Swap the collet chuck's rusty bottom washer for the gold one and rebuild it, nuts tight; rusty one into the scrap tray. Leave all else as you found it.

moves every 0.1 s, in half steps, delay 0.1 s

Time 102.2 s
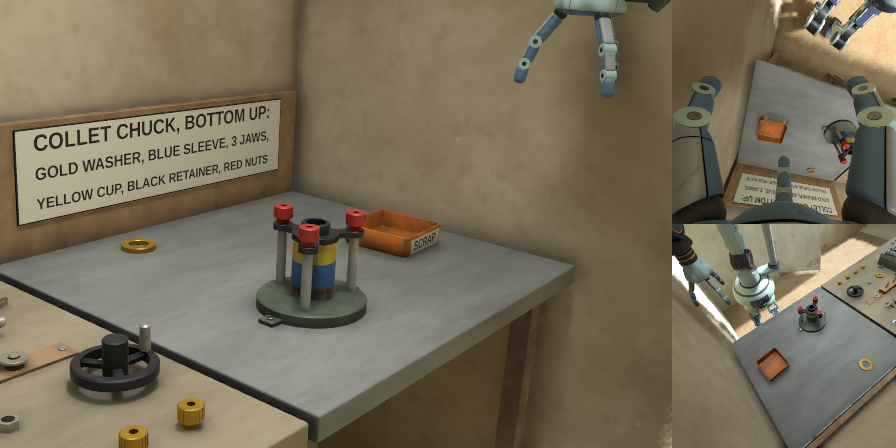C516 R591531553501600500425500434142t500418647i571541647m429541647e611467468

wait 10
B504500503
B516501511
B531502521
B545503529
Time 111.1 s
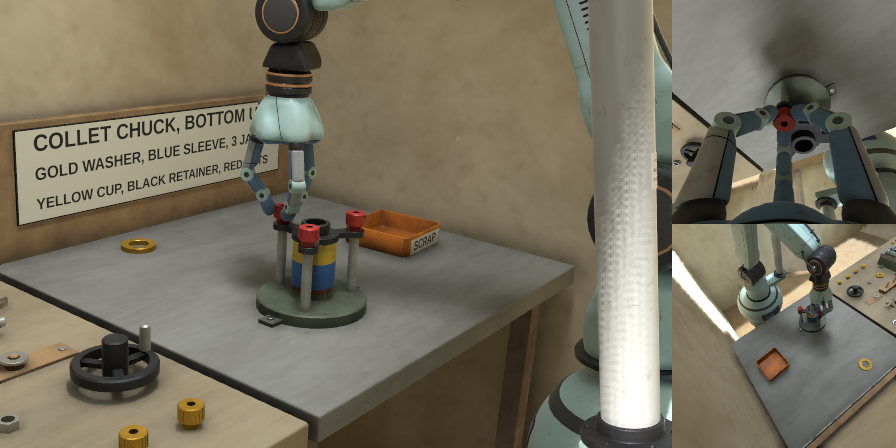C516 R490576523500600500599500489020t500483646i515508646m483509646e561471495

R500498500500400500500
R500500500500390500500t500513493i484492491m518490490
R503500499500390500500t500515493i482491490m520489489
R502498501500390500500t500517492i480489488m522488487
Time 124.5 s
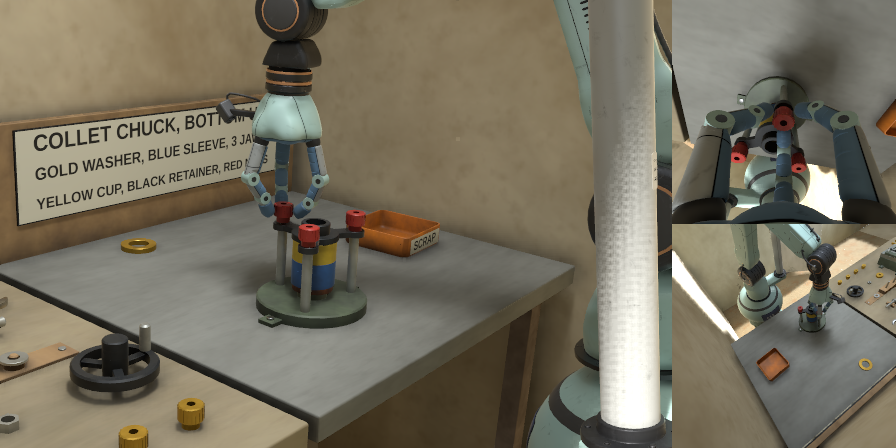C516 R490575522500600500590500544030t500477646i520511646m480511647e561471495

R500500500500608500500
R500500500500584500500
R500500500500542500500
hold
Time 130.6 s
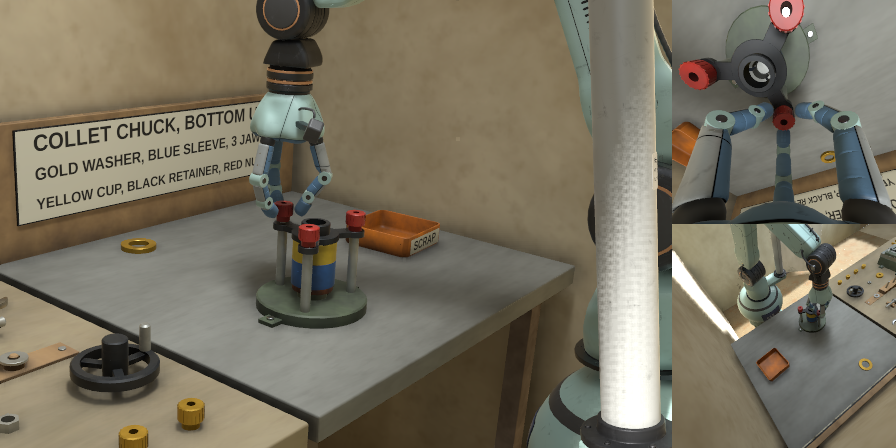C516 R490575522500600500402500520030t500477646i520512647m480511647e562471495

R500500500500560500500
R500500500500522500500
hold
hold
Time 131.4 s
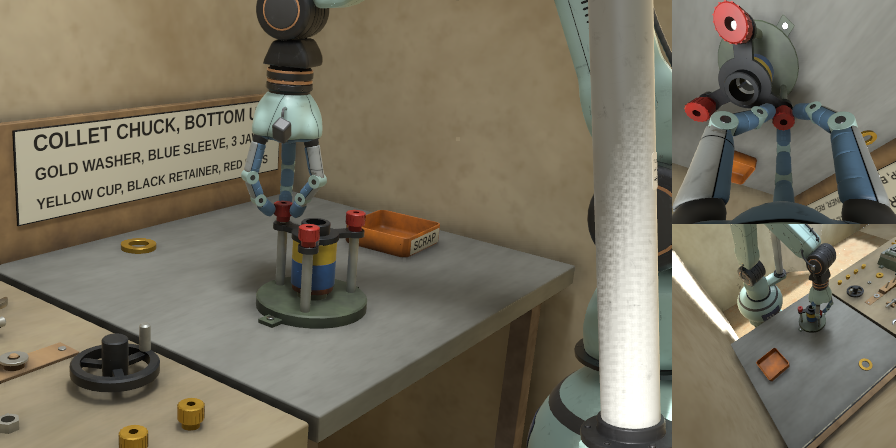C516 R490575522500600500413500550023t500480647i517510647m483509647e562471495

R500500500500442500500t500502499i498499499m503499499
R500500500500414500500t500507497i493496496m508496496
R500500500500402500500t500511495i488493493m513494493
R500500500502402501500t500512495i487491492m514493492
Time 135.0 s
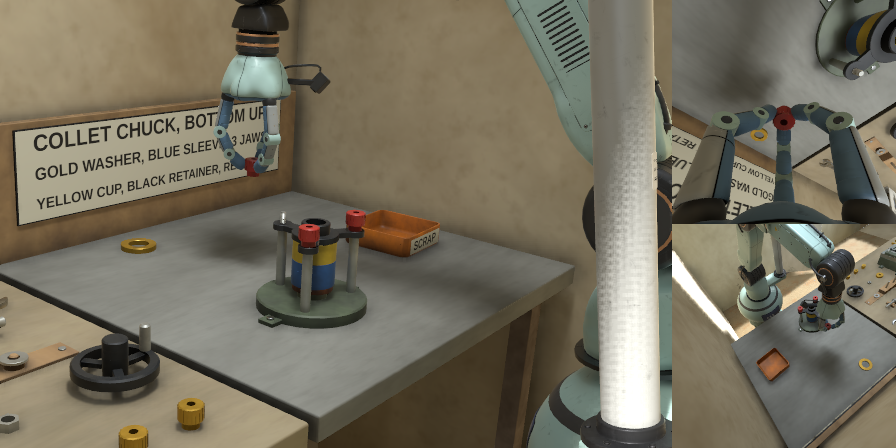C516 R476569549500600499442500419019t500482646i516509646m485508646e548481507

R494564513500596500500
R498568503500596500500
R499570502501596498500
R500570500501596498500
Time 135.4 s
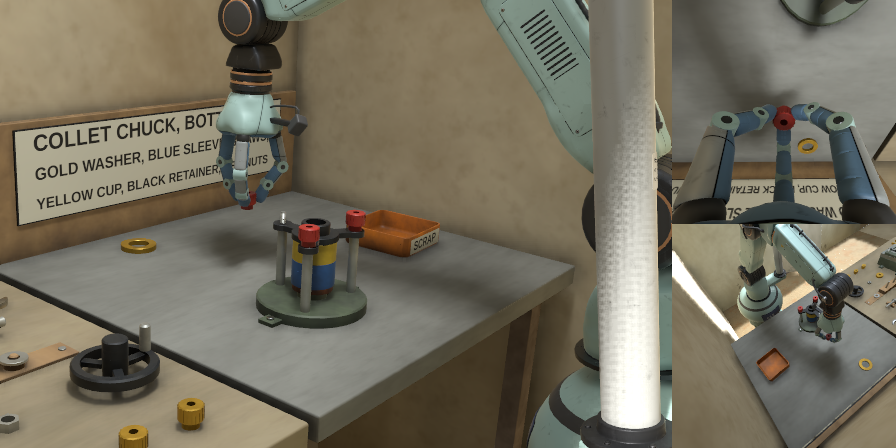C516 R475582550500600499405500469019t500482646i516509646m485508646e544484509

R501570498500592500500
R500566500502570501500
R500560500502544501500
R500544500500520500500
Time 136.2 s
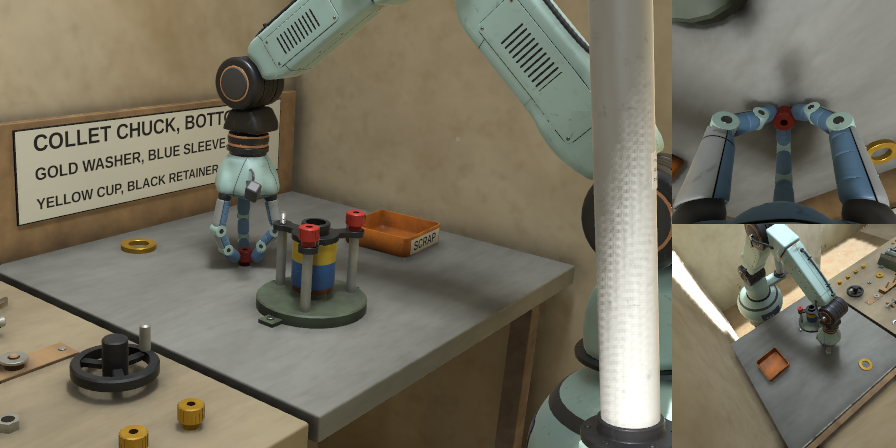C516 R475602551500600500405500532020t500482646i516509646m485508646e537491513

hold
Rt500506498i493496497m506495497
Rt500502499i498499499m502498499
Rt500499500i501501500m499501500
Rt500497500i503502500m497502500
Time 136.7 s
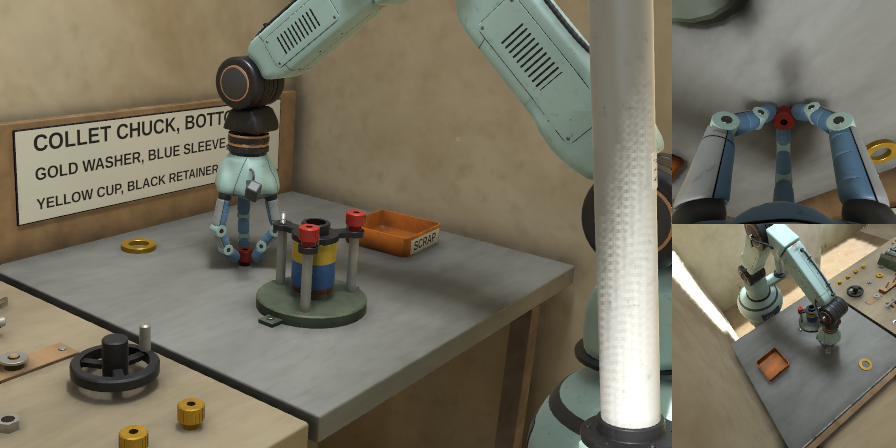C516 R475602550500600500405500532021t500481647i516509646m484508646e537491513

Rt500495500i504502500m496503500
Rt500492500i507504500m493504500
Rt500495500i505503500m495503500
hold
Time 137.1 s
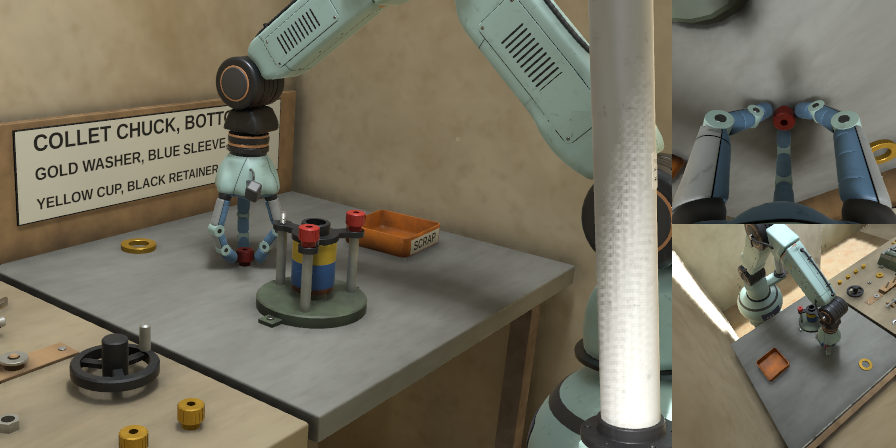C516 R475602550500600500405500532035t500474647i522513646m478512646e537491513

Rm499501500
hold
R500496500500502500500
R500476500500510500500
R500450500500524500500
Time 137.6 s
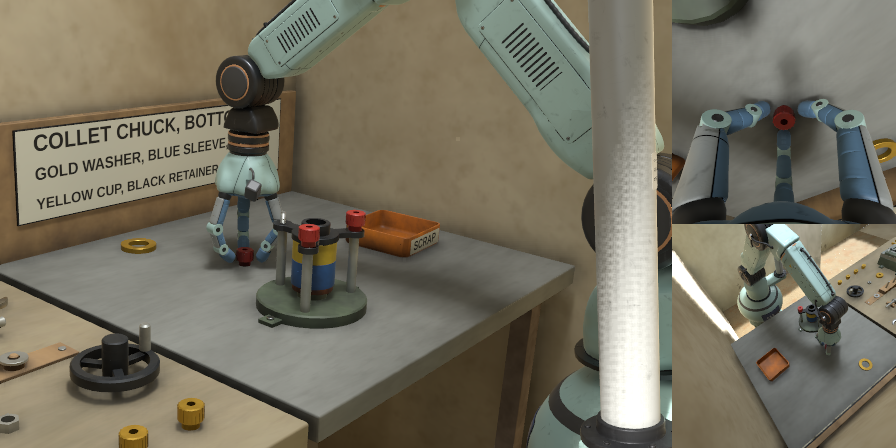C516 R475599551500600500406500535037t500474647i523513646m477513646e538490513

R501424498500548500500
R500406500500572500500
R500398500500584500500
R503402495498586499500
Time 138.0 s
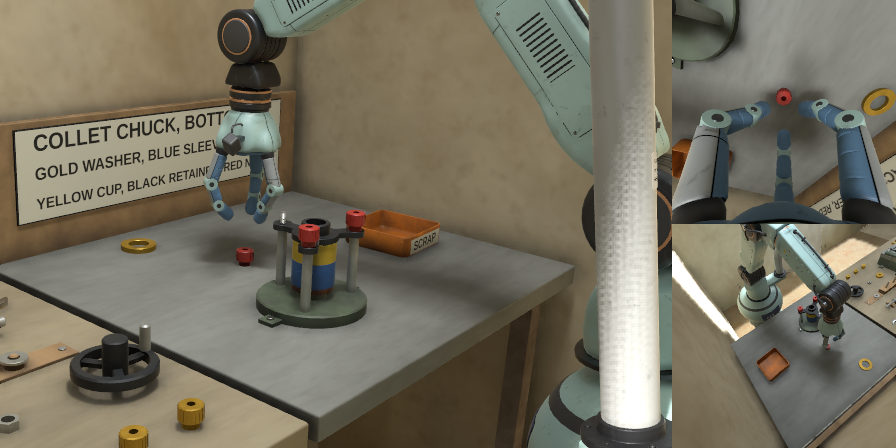C516 R475583550500600500427500569037t500474647i523513646m477513646e542486510

R512410472498590499500
R524428448500590500500
R537458426500588500500
R543484413498588499500
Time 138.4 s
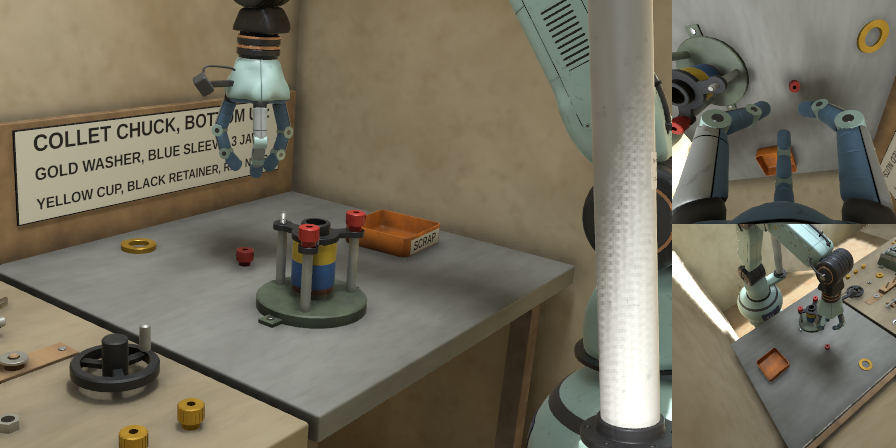C516 R479566543499600501486499599037t500474647i523513646m477513646e551478504

R543496406498588499500
R543500406498588499500
R545500407498590499500
R547500408498588499500
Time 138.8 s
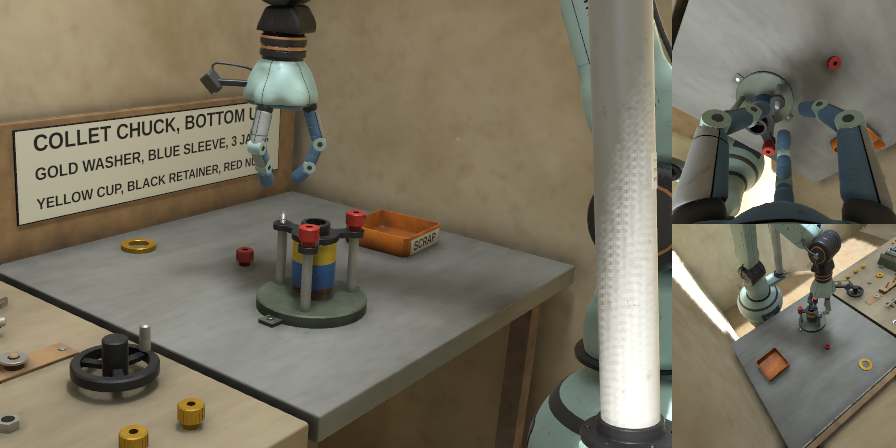C516 R488565522500600501550500587037t500474647i523513646m477513646e563470495

R545502407498588499500
R542506412498586499500
R530530436498584499500
R518554464498574499500
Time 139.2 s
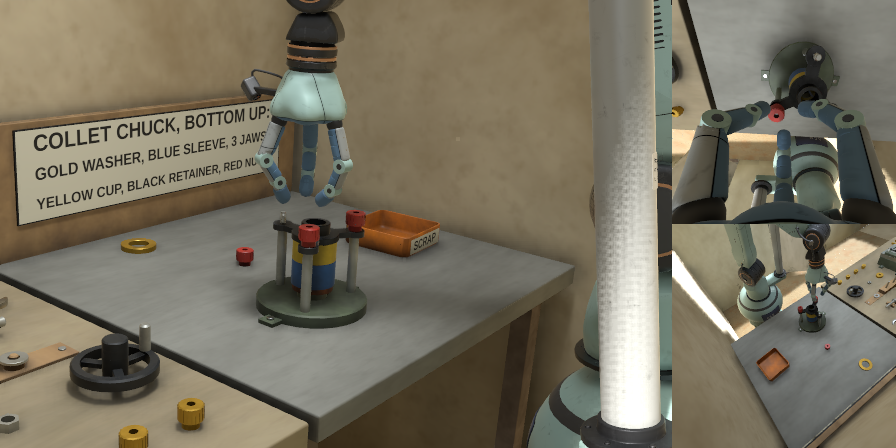C516 R498566503500600501592500538037t500474647i523513646m477513646e575466489

R506550487498546499500
R502534497498520499500
R500516500500506500500
R500504500
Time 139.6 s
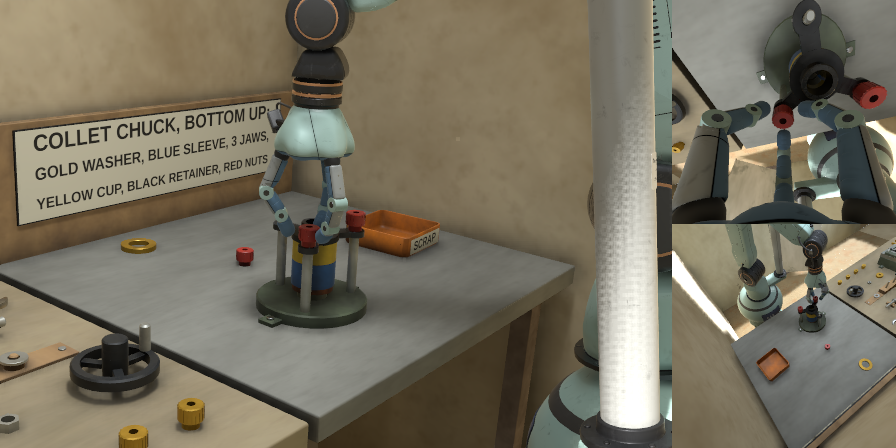C516 R499576500501600500600499510037t500474647i523513646m477513646e573467489

R500500500500500500500
hold
hold
Rt500505500i496498500m504498500
hold
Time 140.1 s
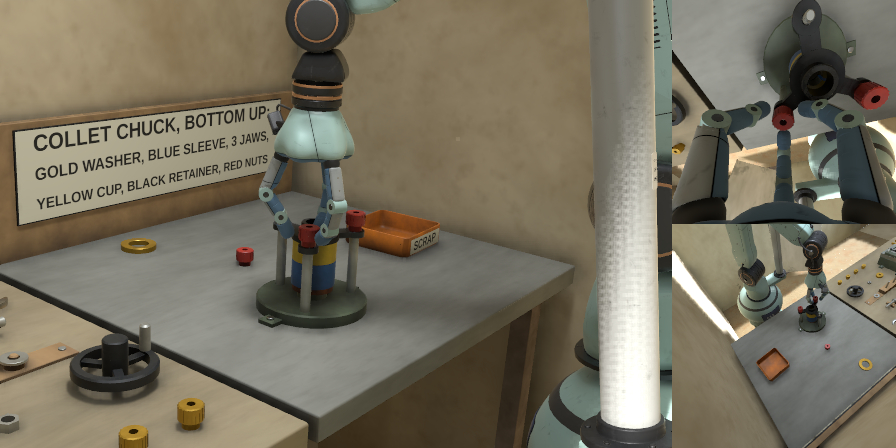C516 R499576500500600500600500509037t500474647i523513646m477513646e572467489

R498500499t500505500i496498500m504498500
Rt500505500i496498500m504498500
Rt500505500i496498500m504498500
Rt500505500i496498500m504498500
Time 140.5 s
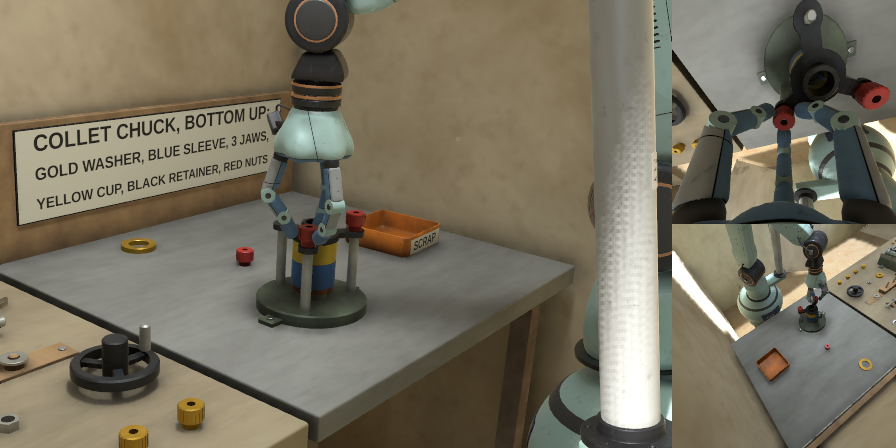C516 R499576500500600500600500509027t500479647i519511646m481511646e572467489

Rt500500499i496497500m504498500
Rt500499500i499499500m500499500
Rt500507497i493495496m508495496
Rt500515494i485491491m515491491
Rt500517492i482490489m518490489
hold
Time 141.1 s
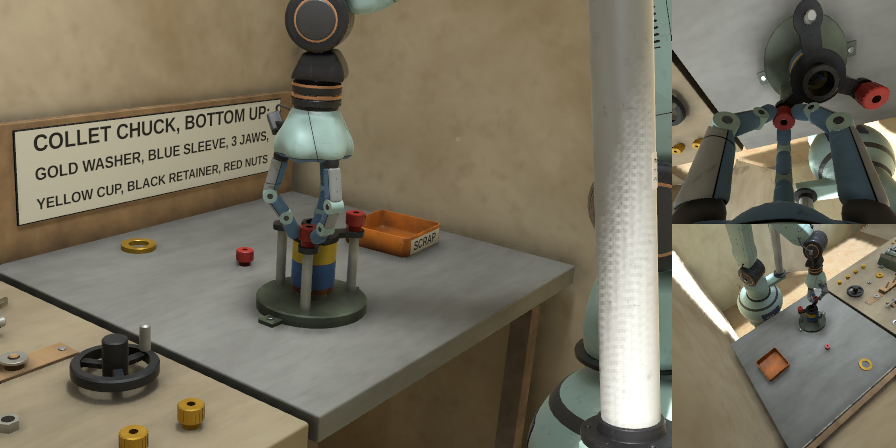C516 R499576500500600500600500510019t500483646i515509646m485509646e572467489

Rt500515493
Rm517489490
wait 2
R502500501500476500500
R502500501500432500500
R500498500500400500500
R500498500500390500500t500516491i483488489m520490488
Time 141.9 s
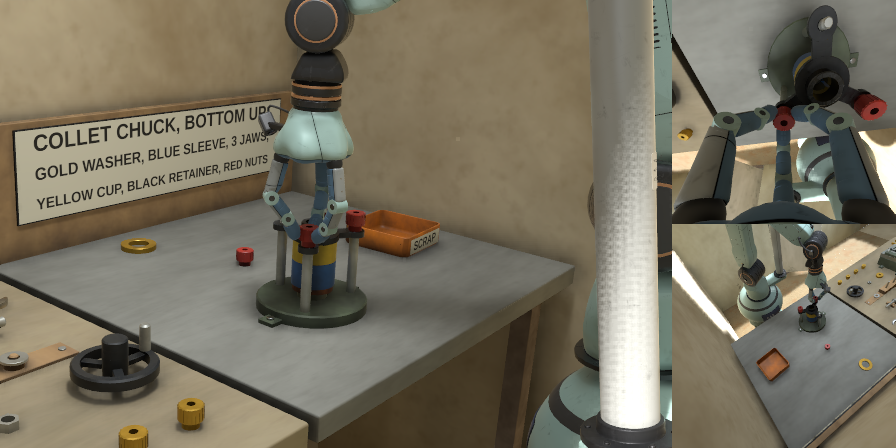C516 R499576500500600500591500542019t500483646i514509646m484508646e572467489

R500500500500390500500t500517491i482488488m521489487
R500498500500390500500
R502498501500388500500
R502498501500388500500
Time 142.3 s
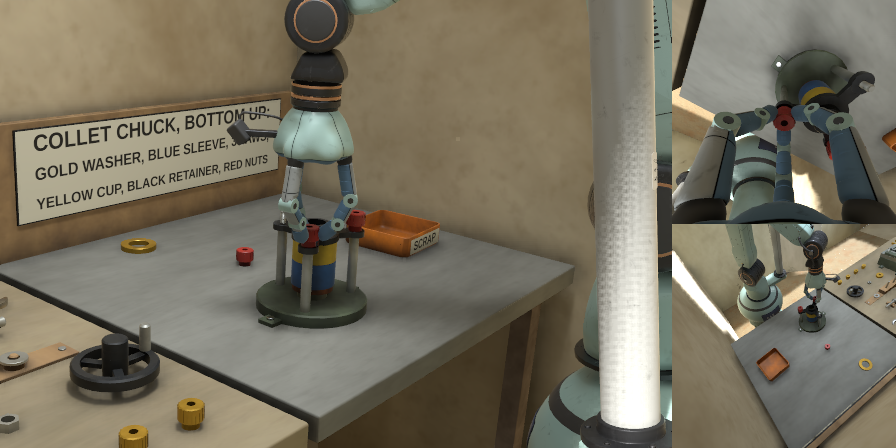C516 R499576500500600500540500592018t500483646i515509646m485508646e572467489

R499498502500390500500
R499498502500390500500
R499498502500388500500
R499498502500390500500
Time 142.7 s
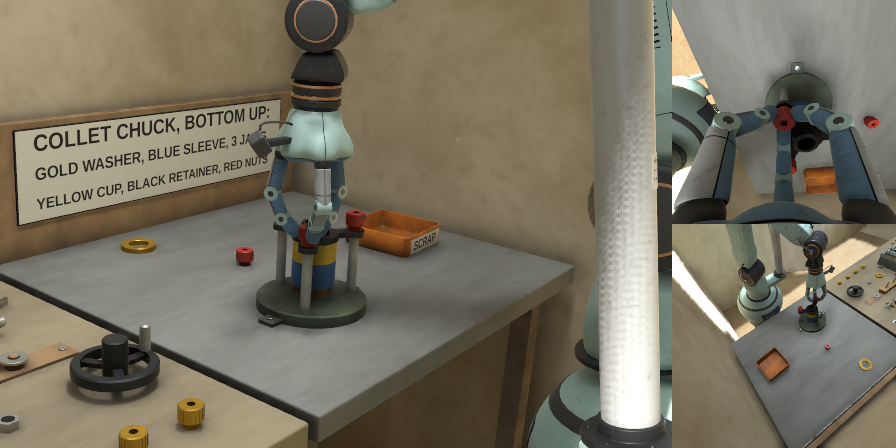C516 R499576500500600500459500591018t500483646i515509645m485508646e572467489

R499498502499390502500
R499498502499390502500
R499498502500388500500
R499498502500388500500
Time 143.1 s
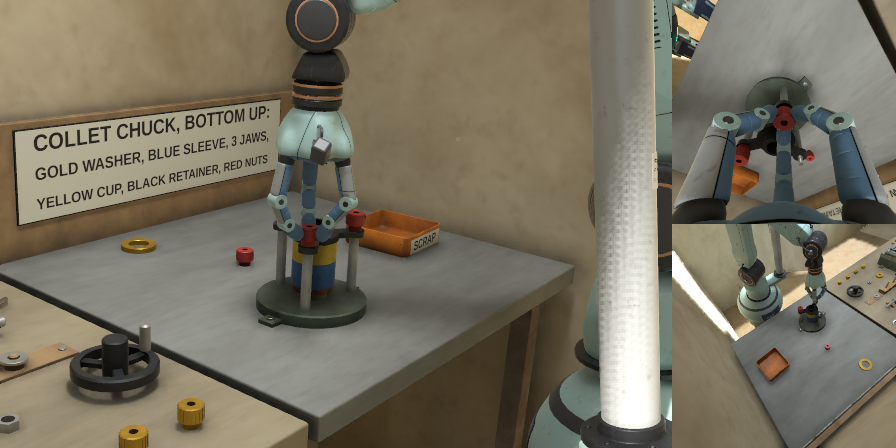C516 R499576500500600500405500531018t500483646i515509645m485508646e572467489

R500498500500390500500
R500498500500390500500
R500498500500390500500i482487489
R500498500500388500500
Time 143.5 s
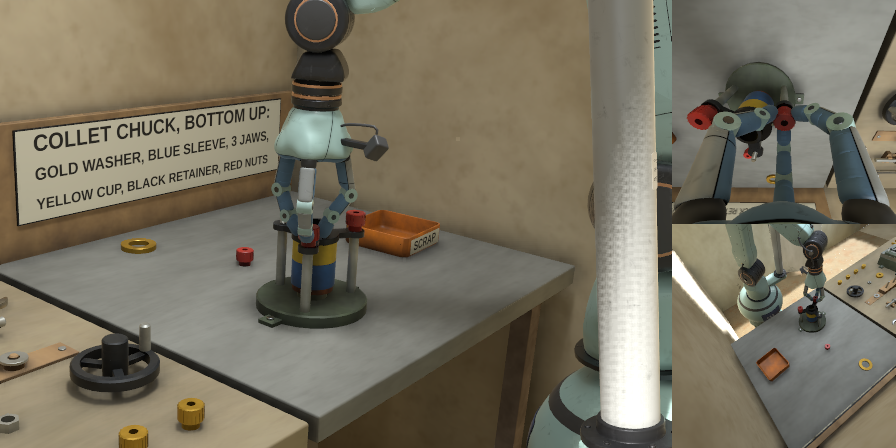C516 R499576500501600500419500442018t500483646i515509645m485509646e572467489

R500498500499388502500
R500498500499388502500
R500498500502390501500
R500498500502390501500
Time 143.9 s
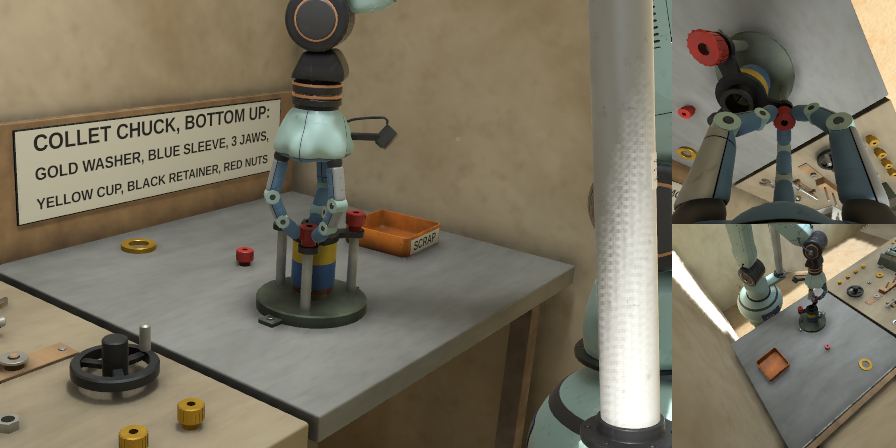C516 R499576500500600500479500402018t500483646i515509646m485509646e572467489

R500498500500388500500
R500498500500390500500
R500498500500390500500
R500498500500390500500
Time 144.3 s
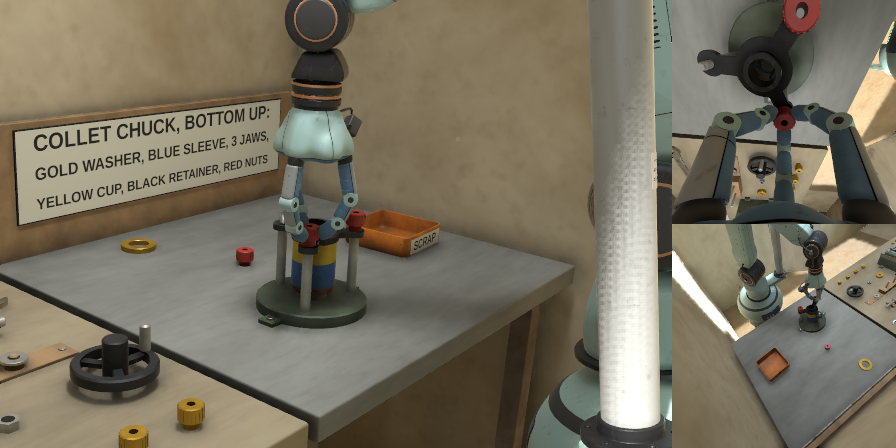C516 R499575500500600500559500419018t500483646i515509646m485509646e572467489

R500498500500414500500
R500498500500460500500
hold
hold
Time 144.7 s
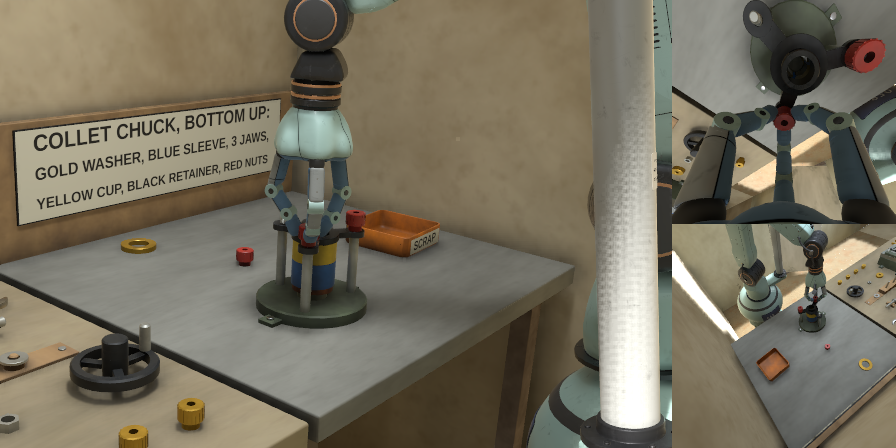C516 R499575500500600500594500465018t500483646i515509646m485509646e572467489

R502498501500500500500
hold
R500498500500502500500t500509496i490493495m511494495
R500498500500504500500t500501500i500500501m501500500
R500500500500530500500t500498500i502501500m498501500
R500500500500572500500t500496500i503502500m497502500
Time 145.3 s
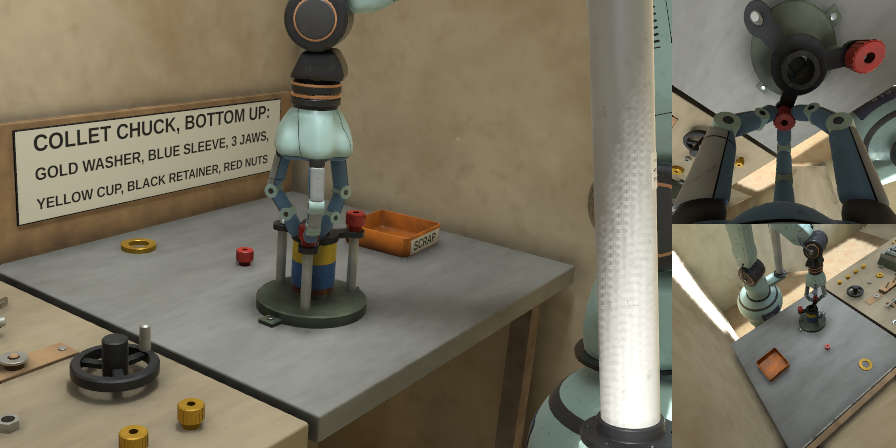C516 R499575500500600500593500464020t500483646i515509646m484509646e572467489

R502500501500600500500
R500500500500608500500
R500500500500610500500t500498500
R500500500500610500500i501500500m499500500
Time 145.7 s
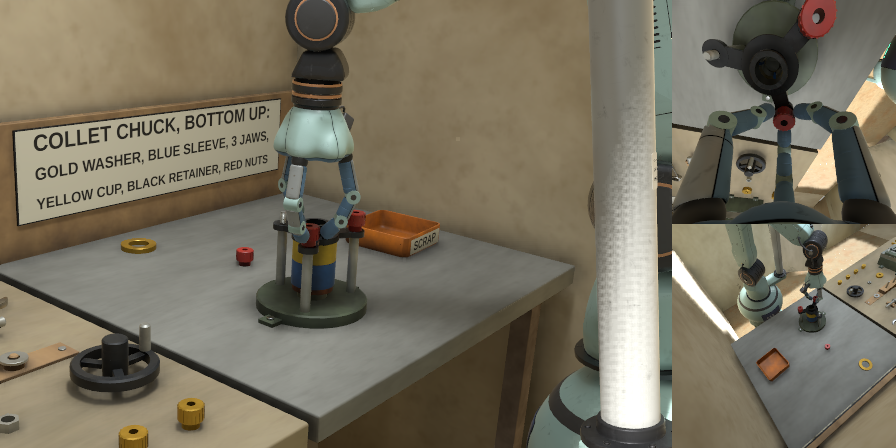C516 R499575500500600500552500415027t500479646i518511646m482511646e572467489

R500500500500610500500m499500500
R500500500500610500500t500499500i501500500
R500500500500610500500
R500500500498610499500
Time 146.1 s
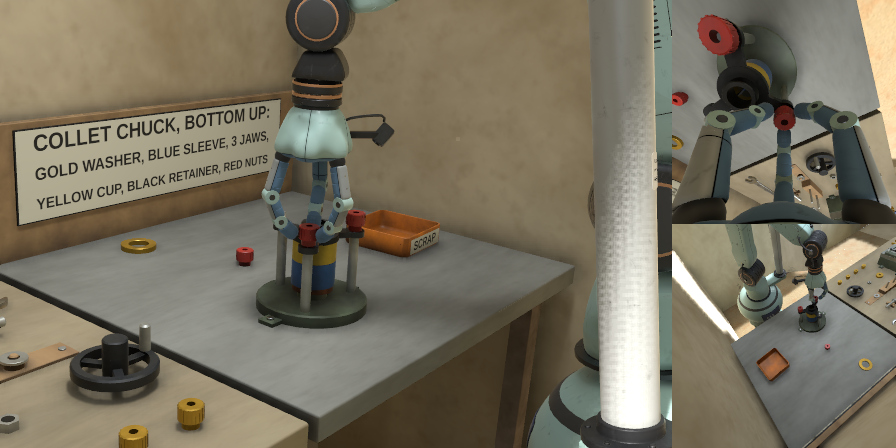C516 R499575500500600500472500404029t500478646i519511646m481511646e573467489

R500500500498610499500i501500500m499500500
R500500500500610500500
R500500500500612500500
R500500500500610500500
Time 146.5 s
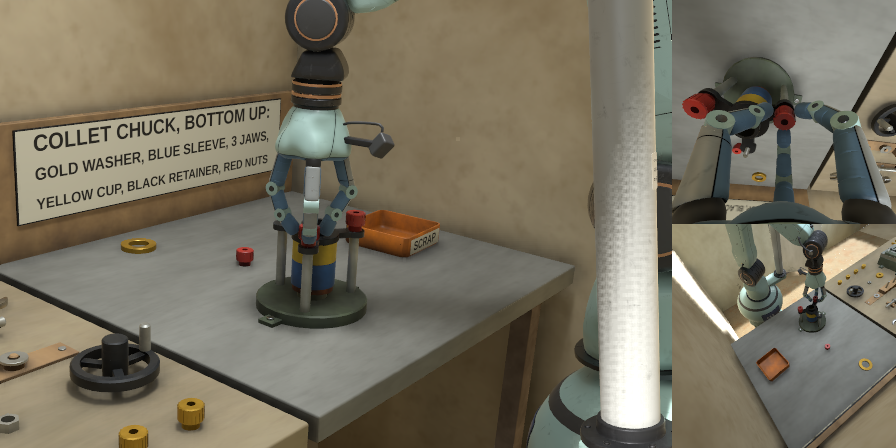C516 R499575500500600500410500456030t500477646i520511646m480511647e572467489

R500500500500610500500
R500500500500610500500
R500500500500610500500
R500500500500610500500
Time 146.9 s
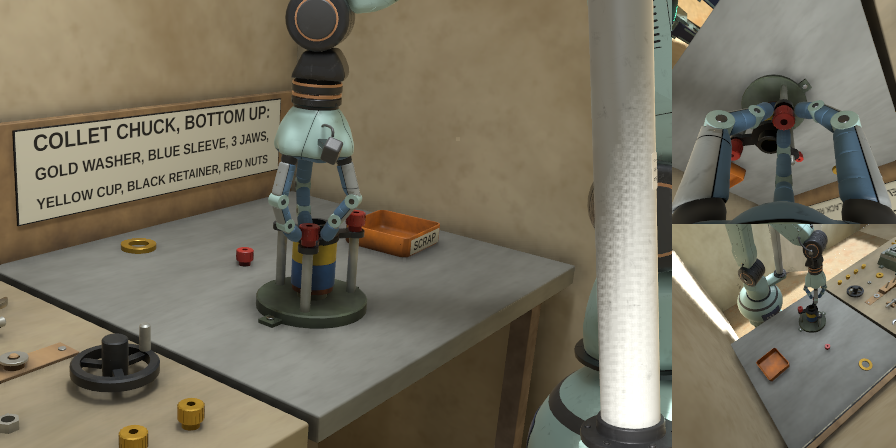C516 R499575500500600500407500536030t500477646i520511646m480511647e572467489

R500500500500608500500
R500500500500610500500
R500500500500610500500
R500500500500610500500
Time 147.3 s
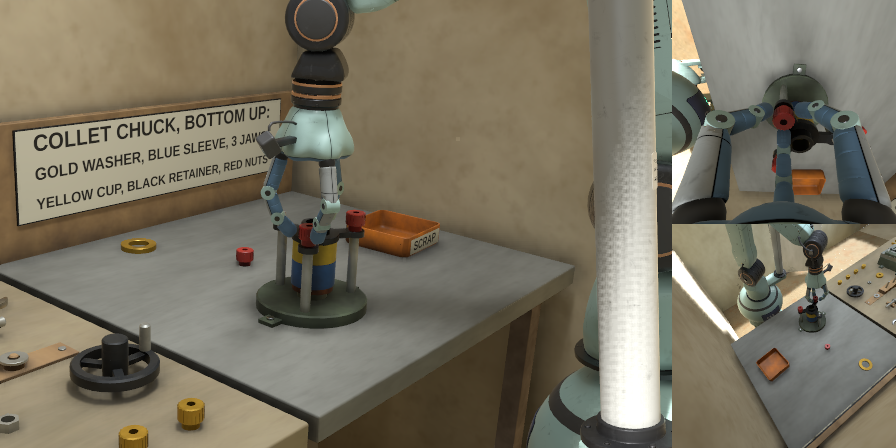C516 R499575500500600501464500593030t500477646i520511646m480511647e572467489

R500500500499612502500
R500500500499610502500
R500500500500610500500
R500500500500608500500
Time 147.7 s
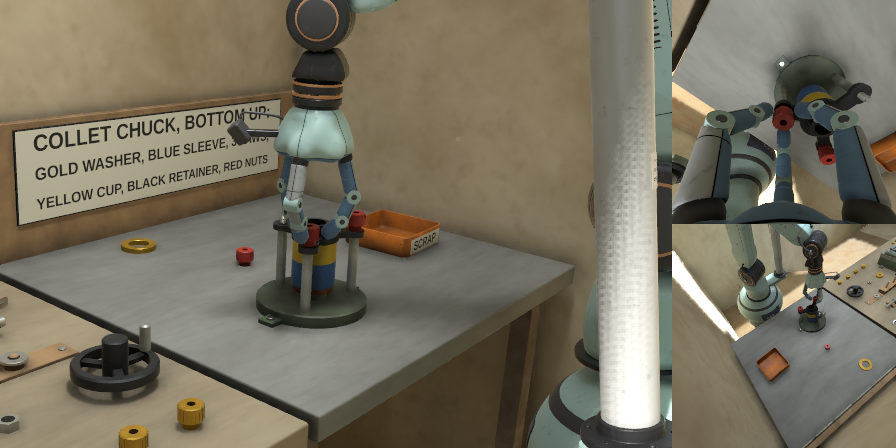C516 R499575500500600500545500589030t500477646i520511646m480511647e573467489

R500500500500610500500
R500500500498610499500
R500500500498586499500
R500500500500542500500
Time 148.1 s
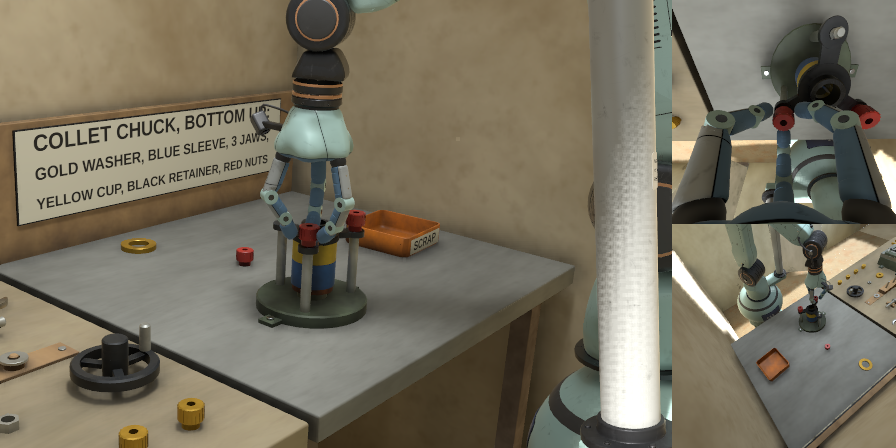C516 R499575500500600500596500527030t500477646i520511646m480511647e572467489

hold
hold
R500500500500496500500t500505500i496498500m504498500
R500500500500492500500
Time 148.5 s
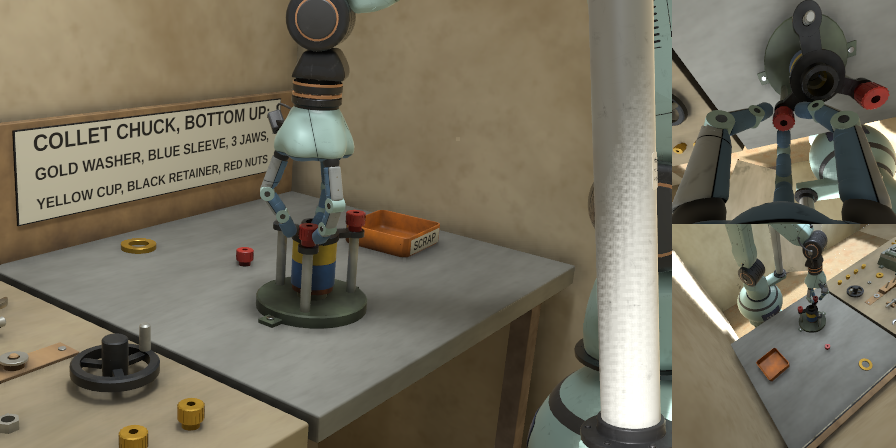C516 R499575500500600500600500509030t500477646i520511646m480511647e573467489

R500500500500484500500t500505500i496498500m504498500
R500500500500468500500t500505500i496498500m505498500
R500500500500438500500t500499500i496498500m501500500
R500500500500408500500t500502499i498499499m503499499
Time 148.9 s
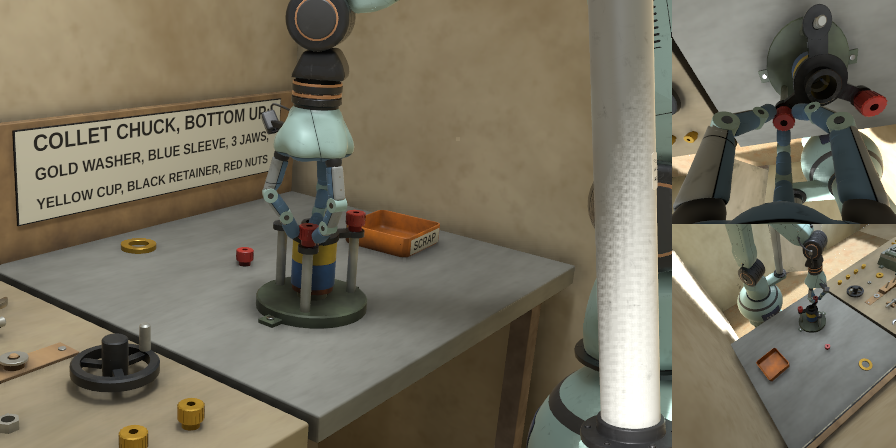C516 R499575500500600500597500523022t500482647i516510647m483509647e572467489

R500500500500394500500t500506497i493495496m508496496
R500500500500394500500t500511495i489492493m514493493
R500500500502392501500t500512495i487491493m515493492
R500500500502392501500i488492493
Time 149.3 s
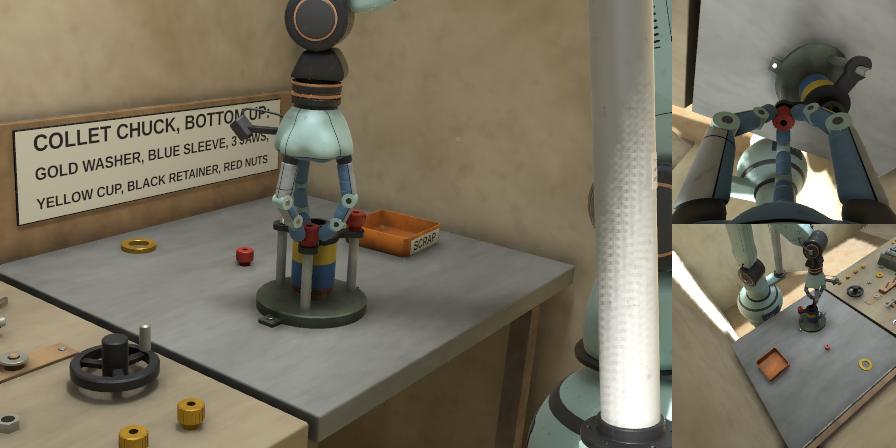C516 R499575500500600500548500588020t500482646i515509646m484508647e572467489

R500498500500390500500
R500498500500394500500t500511495
R500500500500392500500
R500498500500392500500
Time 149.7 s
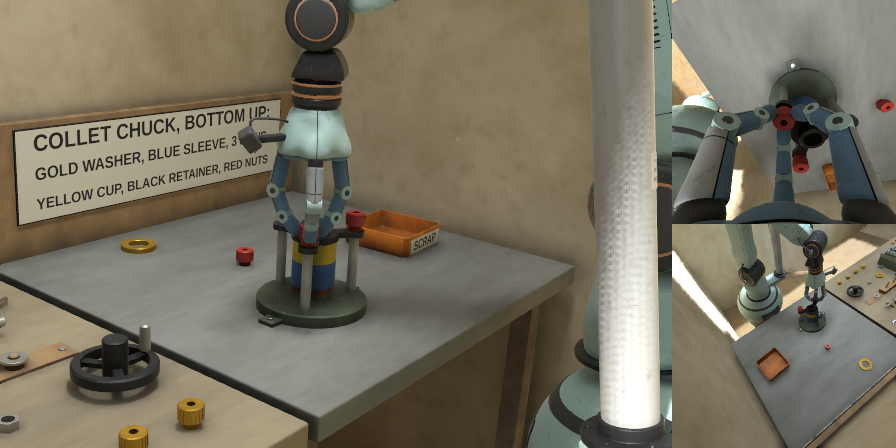C516 R499575500500600500479500598019t500482646i515509646m484509646e573467489

R500498500500390500500
R500500500500392500500
R500498500500392500500
R499498502500392500500
